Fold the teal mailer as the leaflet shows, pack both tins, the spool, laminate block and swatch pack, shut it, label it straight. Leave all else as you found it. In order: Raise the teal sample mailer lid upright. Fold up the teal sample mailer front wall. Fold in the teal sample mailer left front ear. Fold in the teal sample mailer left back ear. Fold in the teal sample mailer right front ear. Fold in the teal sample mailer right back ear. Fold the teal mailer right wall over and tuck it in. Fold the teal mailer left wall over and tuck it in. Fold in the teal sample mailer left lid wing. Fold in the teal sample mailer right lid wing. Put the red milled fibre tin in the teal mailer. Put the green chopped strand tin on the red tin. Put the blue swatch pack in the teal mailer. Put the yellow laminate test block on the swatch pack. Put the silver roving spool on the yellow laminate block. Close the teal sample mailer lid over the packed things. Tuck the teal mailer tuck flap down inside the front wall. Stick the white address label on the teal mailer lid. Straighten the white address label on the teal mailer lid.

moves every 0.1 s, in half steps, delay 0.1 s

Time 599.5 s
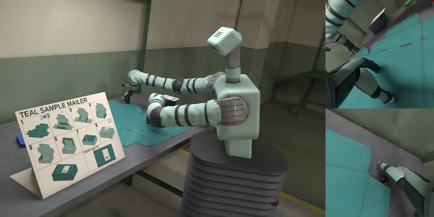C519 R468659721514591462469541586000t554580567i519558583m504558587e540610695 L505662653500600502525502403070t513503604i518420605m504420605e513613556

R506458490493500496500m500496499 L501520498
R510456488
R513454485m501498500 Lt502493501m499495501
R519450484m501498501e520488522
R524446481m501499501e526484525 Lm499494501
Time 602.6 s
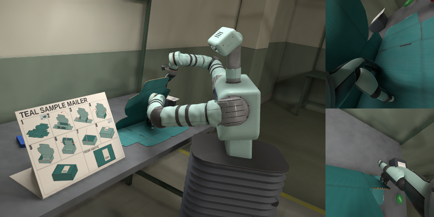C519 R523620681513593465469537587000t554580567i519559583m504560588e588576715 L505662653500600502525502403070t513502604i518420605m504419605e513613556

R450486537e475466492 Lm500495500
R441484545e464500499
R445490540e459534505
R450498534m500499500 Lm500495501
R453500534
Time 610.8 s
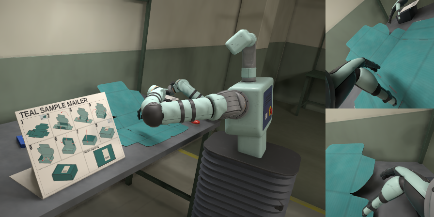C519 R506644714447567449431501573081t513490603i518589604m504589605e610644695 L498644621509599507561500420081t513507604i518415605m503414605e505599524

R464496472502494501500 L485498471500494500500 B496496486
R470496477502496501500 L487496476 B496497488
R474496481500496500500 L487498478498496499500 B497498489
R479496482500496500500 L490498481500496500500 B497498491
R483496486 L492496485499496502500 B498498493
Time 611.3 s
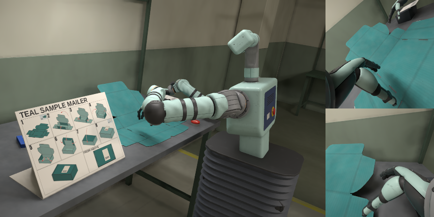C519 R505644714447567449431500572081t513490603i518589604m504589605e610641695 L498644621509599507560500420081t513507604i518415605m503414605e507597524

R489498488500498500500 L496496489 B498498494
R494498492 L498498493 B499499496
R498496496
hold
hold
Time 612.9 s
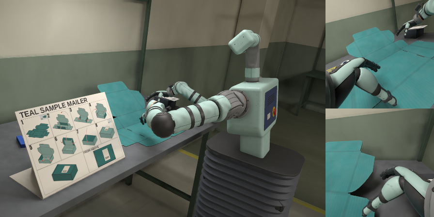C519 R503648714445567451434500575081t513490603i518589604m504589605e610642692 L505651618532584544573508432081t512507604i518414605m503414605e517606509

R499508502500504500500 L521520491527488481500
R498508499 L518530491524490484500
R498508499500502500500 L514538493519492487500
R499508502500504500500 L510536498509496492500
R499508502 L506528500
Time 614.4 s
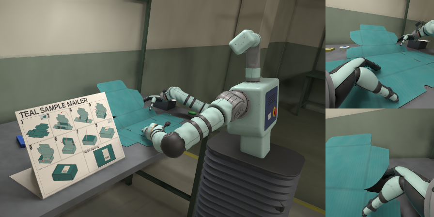C519 R493653701445564447431500572081t513490603i517589604m504589605e603642686 L509663617539566564580510441077t519504605i518418607m507412605e526619505

hold
hold
R510484501496486502500
R520470501492470506500 L503510503
R523466501491466508500i501499500
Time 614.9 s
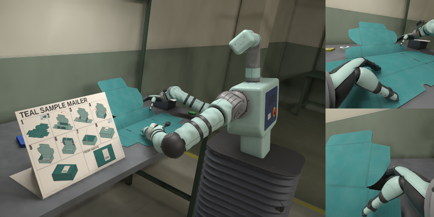C519 R494651700449562441425500566081t513490603i517589604m504589605e603640689 L509663617539566564581510442076t520504605i518419607m506412604e526620505

R526460501492466506500 L503512503
R536446491500468500500i501499500
R549432479510470495500i501498500
R560434470516472493500i501497501
R564446465516472493500i501496501 Lt492496500
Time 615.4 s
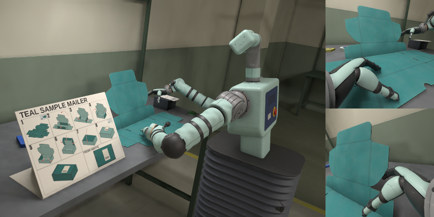C519 R505637696467563429409500542081t513490603i517587604m504589605e608636698 L509663617538566565581510442076t521504605i518419607m507412604e526620505

R556468468512474495500i501496502 L506510502497502500500
R545484475511476496500i500495501
R539490478511478496500i500495501 Lt492498501i500498499m497504501
R538492480510480498500i500494501 Lt492499501
R532502480513474498500 Lt492500500i500497499
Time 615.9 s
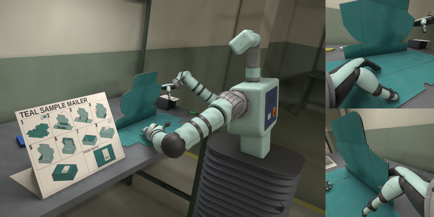C519 R519631689485573433402499521081t513490603i518582605m504589605e614634703 L509663617539566564580510441076t521504605i518419607m507412604e525619505

R528512482515470497500i500495501e497494503 Li500496499
R526514482515468497500e494496500 Lt492498500i500497499m496504501
R524516481517468499500i500496501
R514518486520470498500 Lt492497501
R503518490520474498500
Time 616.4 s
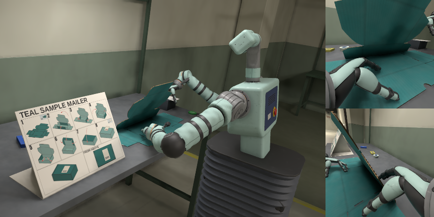C519 R527636684503582443400499494081t513490603i518578606m504589605e613633704 L509663617539566564580510441076t521504605i517420607m507412604e525619505

R499518489517476499500 Lt492499500i500496499
R498518487517478499500i499500500 Lt492499500
R495518490517478501500 Lt492497500i500497499
R495520493519478503500i500501500 Lt492498500
R495518493519480503500i500501500 Lt492499500i500497499
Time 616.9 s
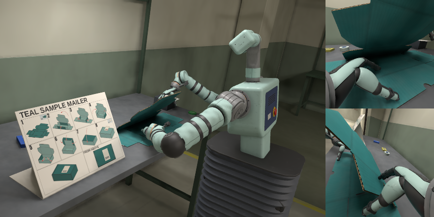C519 R526641682514591460404502472081t513490603i517577607m504589605e608631703 L509663617539566564580510441076t521504605i517420607m507412604e525619505

R495518493517480504500i500501500 Lt492500500
R495518496517480504500i500501500 Lm496504501
R493520499517482504500 Lt492501500i500495499
R493520499516482506500i501501500 Lm497503501
R493522499516484506500i501501499
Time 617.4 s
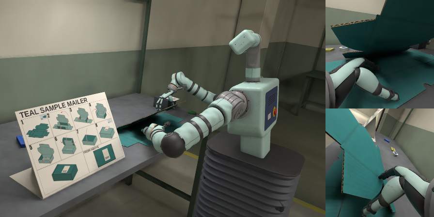C519 R524647681515596478411504455081t513490603i517580606m504589605e605630701 L509663617539566564580510441077t521504605i517418606m507412604e525619505

R498524496515486504500e495514485
R505526494512488505500 Lt492500500
R508530494509490502500 Lt492499500i500501500m497504501
R508530494507492498500i501498501
R507524495505496497500i501497501 Lt492498500i500501500m497505501
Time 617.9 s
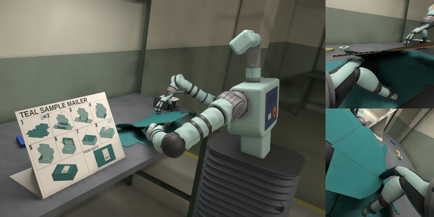C519 R524651681510599489416503446081t513490603i517583605m504589605e605633699 L510663617539566564580510441077t521504605i517418606m507411604e525619505

R504524495i502495502
Ri502494502
Ri503493502 Lt492499500i500496499m497505501
Ri503492502 Lt492500500i500495499m497504501
Ri503493501 Lt492501500
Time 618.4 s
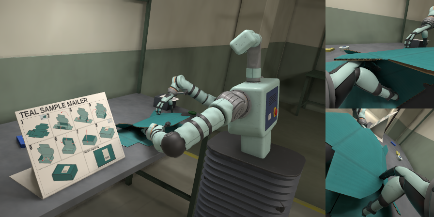C519 R525651681508599489416501445081t513490603i516582606m504589605e606634699 L510663617539566564580510441076t521504605i517420607m507411604e525619505

Ri504493501 Li500496499
Ri504494501
Lt492500500
Ri504493502 Lt492498500i500501500m497505501
Lt492497500i500502500
Ri504492502
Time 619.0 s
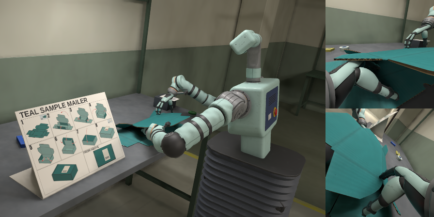C519 R524651681508599489416501445081t513490603i516582606m504589605e606634699 L510663617539566564580510441077t521504605i517417606m507411604e525619505

Ri505492501 Lt492499500
R503520497503498490500i505493501 Lt492500500i500499500m497504501
R497504500498504487500
R495488503493512486500i504492502 Lt492501500i500499500
R502476504488518487500 Li500499500
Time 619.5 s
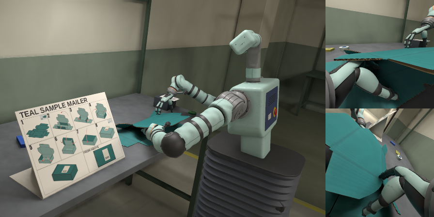C519 R524650681511598486414502448081t513490603i519580606m504589605e605633699 L509663617539566564580510441078t521505605i517417606m507412604e525619505

R510470503482520487500 L504510501
R513470503479522488500i501497500 Lt491501500
R513472503478524489500i501500499
R509474505480524493500i501503499 Lt491499500i500501500
R506478508481522497500i500504499 Lt492498500i500502500m496504501
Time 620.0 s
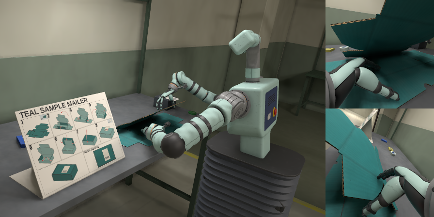C519 R526643682515593465406503467080t513490603i521576607m504589605e608630703 L509663617539566564580510441078t521504605i517416606m507412604e526620505

R507480511482522500500i499503500e514510499
R507480511483522499500i498501500 Lt492499500i500499500
R505482510483520499500i498501500
R505482510483520499500i497500500 Lt492500500m496503501
R498480512483524499500i497500500 Li500499500
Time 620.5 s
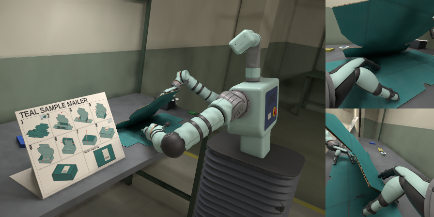C519 R527637684507585448401500487081t513490603i519581606m504589605e612632704 L509663617539566564580510441078t521505605i517416606m507412604e525619505

R488482514483526501500 Lt492501500
R486482514483524501500i498500500
R484484513484524500500
R480488514486524501500
R479490516487524502500i500500499 Lt492499500i500501500
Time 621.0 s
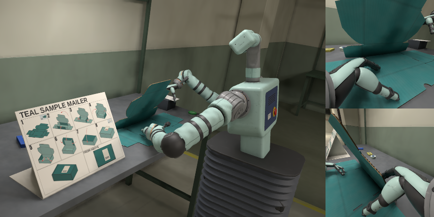C519 R523632687494576435401500510081t513490603i516582606m504589605e613633704 L509663617539566564580510441078t521505605i517416606m507412604e526619505

R477492515489522504500i501504499 Lm497504501
R473496516489522504500i502506499
R458508525487524502500i501506499e477510478
R449520535489522504500i501503499 Lt492500500i500496499m496503501
R477518543492516504500
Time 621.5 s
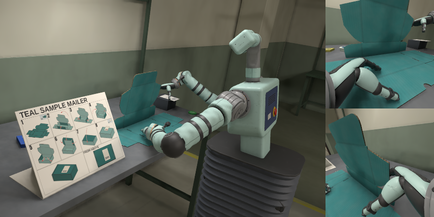C519 R513632692477567430405500531081t513490603i518588605m504589605e609635700 L509663617539566564580510441076t521505605i517420607m507412604e525619505

R511508549
R528504553499504502500 Lt491501500i500497499
R532502556499504502500
R542502565
R550500571 Lt492499500i500499499m497504501
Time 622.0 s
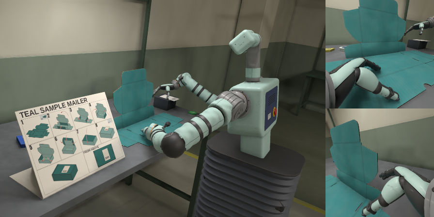C519 R517634707471564429407500537081t513490603i518586605m504589605e615634704 L509663617539566564580510441077t521505605i517418606m507412604e526619505

R535498545 Lt492498500
hold
R502498501 Lt492499500
Lt492500500i501496499m496503501
hold
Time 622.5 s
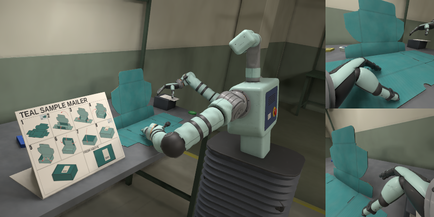C519 R522635715471565429407500537081t513490603i518586605m504589605e618633706 L509663617539566564580510441076t521505605i517421607m507412604e525619505

Li500495498
Lt492501500i500496499
Lt493501500i500496499m498503501
L504500501t493502500
L504486501t492503499i500497499m498501501
R501498498 L503462500t492505499i500497499m498500501
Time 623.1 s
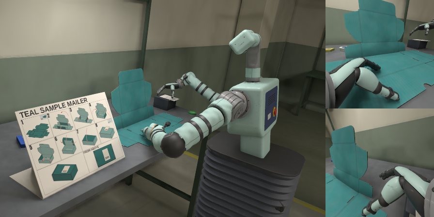C519 R522635715471565429407500537081t513490603i518586605m504589605e618633706 L510663617539567564580510441078t519505605i518416606m506412604e525619505

L503440500i500497499m498499501
L503450500
hold
L503494500
hold
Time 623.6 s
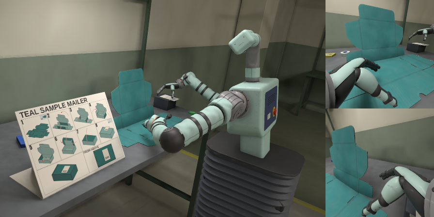C519 R522635715471565429407500537081t513490603i518586605m504589605e618633706 L510654617539567563580510441081t513509604i518414605m504412606e524614504

hold
hold
hold
L503498500
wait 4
Li499498499m500507500
Lt500501500i498498499m500529493
Li496497499m501546475
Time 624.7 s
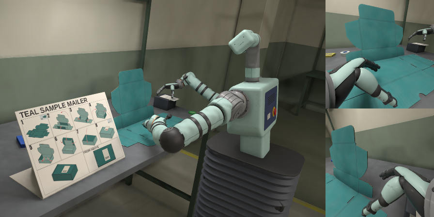C519 R522635715471565429407500537081t513490603i518587605m504589605e618633706 L510654617539567563580510441081t513509604i517414605m504417605e524614504

Lm501540461
Lm502522465
hold
Li499499500m500501493
hold
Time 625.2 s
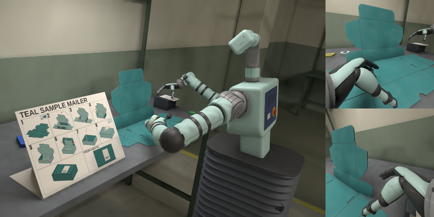C519 R522635715471565429407500537081t513490603i518587605m504589605e618633706 L510654617539567563580510441060t513510603i513411604m505464564e524614504

hold
hold
hold
hold
hold
hold
hold
L503496500
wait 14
R509500492514492496500t500503501i500499500m500499500 L513496506492506512500i500501500
R517502483526484494500t500510502i500493501m500494500e499496504 L524492512485514524500t500494501i500507500
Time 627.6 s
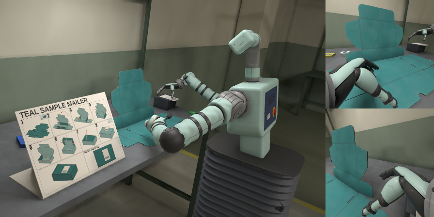C519 R523635715472566430407500537081t513490603i518587605m504589605e618633707 L510654617538568563580510440060t513510603i513413604m505463563e524614504

R520502480531482492500t500509501i500489500m500488500e500496503 L527490515482516527500t500491499i500511493
R520502480531482492500m500488500 L527492515482516527500t500488494i500511490
R521502478531482492500t500504500m500495500 L528492516481516529500t500487488i500510487
R519504477531482492500t500504500i500501499m500497500 L530492515481516529500t500489488i500503494
R512504471529480493500t500505500i500499500 L528492513482516527500t500496493i500503496
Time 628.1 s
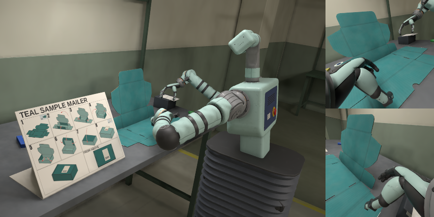C519 R528637710488585449402499520064t513500605i518575605m504577605e620631709 L517653621526586545566518427035t513494596i513430594m505463563e519614511

R502506460527478496500t500510501i500495501m500496500 L527492515482518527500t500498499i500501500
R493510447524474499500t500501500i500499500m500499500 L528492516481518529500t500495501i501507498m500500498
R484512439523472501500i500501500 L530494515481516529500t500499499i500499500m501500500
R481512436523472501500 L530494515482516527500t500496499i500504499m500500499
R482512435523472501500e465508476 L528496513482516527500t500502498i500498500m500500501
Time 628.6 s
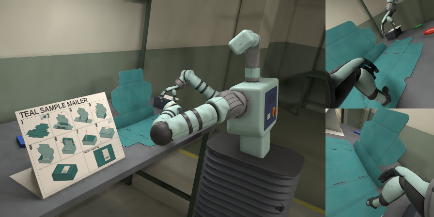C519 R526641697499596471400498497058t513504605i518574606m504575605e615632706 L523652625507596526548520415028t513489592i513433592m505463562e513616522

R482512435521472502500i500501500 L528512508485512524500
R480512433521472502500 L526526504489510517500t500502499
R470516433519472503500 L517520501495506509500
R455520436517474504500
R441526437515476504500
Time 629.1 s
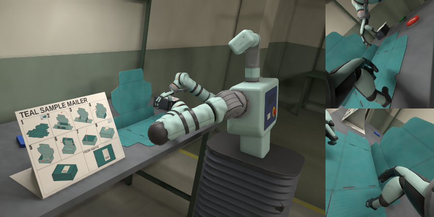C519 R519646680502600491405500470059t513503605i518575606m504575605e604633698 L529656626493598516537518409030t513490591i513432592m505463562e513620528

R433530440510478506500
R444546452508482506500
R463558469505488504500
R485548484
R498532496500500503500
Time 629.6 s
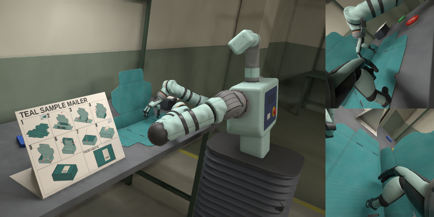C519 R505659667500600499411500454060t513503605i518576606m504575605e594634688 L528656626493598516537518409030t513490591i513432592m505463562e513620528

R503520500
R502512501
R502510501
R502514501m499501500
R503514503
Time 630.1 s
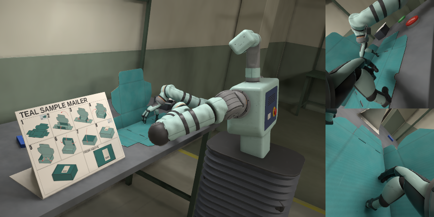C519 R504662667499600500411499454060t512502604i518576606m504574605e595635687 L529656626493598517537518409030t513490591i513432592m505463562e513620528

Rm499502501
R503514503m500502501
hold
Rm500503501
hold
Rt501502501 L499498502
Rm500504501 L497498503
hold
